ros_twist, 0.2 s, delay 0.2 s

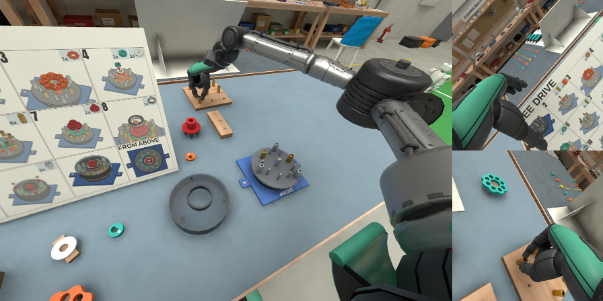R 694 -212 843, 0 0 -100, 80 61 0, 0, tips 14 36 124, 16 58 126, 7 44 70, -10 40 62, -21 39 56. L 530 256 1113, 17 -6 -98, -92 34 -18, 96, tips 15 12 123, 21 -106 124, 4 -106 125, -13 -107 122, -28 -104 102. Base. Head -26 35. Camera 196 -39 1166, 55 -36 -75, -42 -90 12

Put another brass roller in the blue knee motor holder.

right_twist: {linear: {x: -0.002, y: -0.007, z: 0.098}, angular: {x: 0.00, y: 0.00, z: 0.00}}
right_gripper: {position: 0.000}
right_thumb: {thumb_x: 0.000, thumb_y: 0.000, thumb_z: 0.000}
right_index: {index_x: 0.000, index_y: 0.000, index_z: 0.000}
right_middle: {middle_x: 0.000, middle_y: 0.000, middle_z: -0.005}
right_ring: {ring_x: 0.000, ring_y: 0.000, ring_z: 0.000}
right_little: {little_x: 0.000, little_y: 0.005, little_z: -0.004}
left_twist: {linear: {x: 0.000, y: 0.000, z: 0.000}, angular: {x: 0.00, y: 0.00, z: 0.00}}
left_gripper: {position: 0.096}
left_thumb: {thumb_x: 0.000, thumb_y: 0.000, thumb_z: 0.000}
left_index: {index_x: 0.000, index_y: 0.000, index_z: 0.000}
left_middle: {middle_x: 0.000, middle_y: 0.000, middle_z: 0.000}
left_ring: {ring_x: 0.000, ring_y: 0.000, ring_z: 0.000}
left_little: {little_x: 0.000, little_y: 0.000, little_z: 0.000}
cmd_vel: {linear: {x: 0.000, y: 0.000}, angular: {z: 0.00}}
head: {pan: 0.00, tilt: 0.00}
